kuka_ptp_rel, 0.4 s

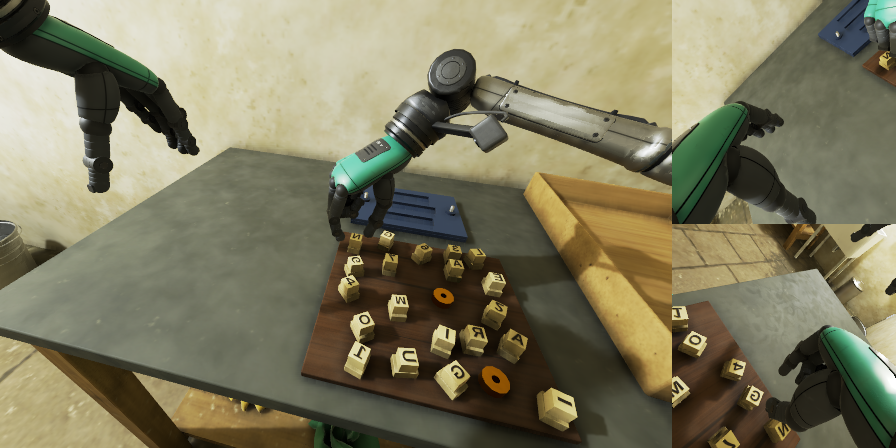R joints 126 48 -92 91 129 -75 -53, 556 -112 95, 0 0 -100, -9 100 0, 17, tips 15 24 124, 15 69 126, 6 44 74, -10 40 66, -22 39 59. L joints 152 52 -104 103 103 -68 24, 581 140 195, 0 0 -100, -88 48 0, 96, tips 15 12 123, 21 -106 124, 4 -106 125, -13 -107 122, -28 -104 102. Torso joints 78. Base. Head -10 14. Camera 260 -17 328, 79 -18 -58, -17 -98 7

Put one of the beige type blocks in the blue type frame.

R: PTP_REL {A1 -1.17, A2 1.97, A3 -0.08, A4 1.82, A5 -0.86, A6 0.87, A7 -0.23}
R: GRIP(17.1)
L: PTP_REL {A1 -0.04, A2 0.01, A3 -0.01, A4 -0.05, A5 0.01, A6 0.02, A7 -0.06}
